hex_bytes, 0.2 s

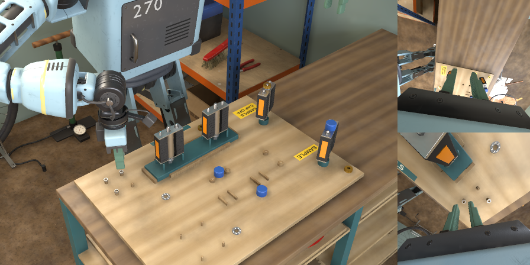R -196 856 929, 0 100 1, 14 1 -99, 22. L 347 585 1220, 0 100 0, 62 0 -78, 32. Base. Camera 1762, 0 64 77, 100 0 0

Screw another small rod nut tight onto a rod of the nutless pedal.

7FE80187C8008007DECC1800800800800800800B5F800800800
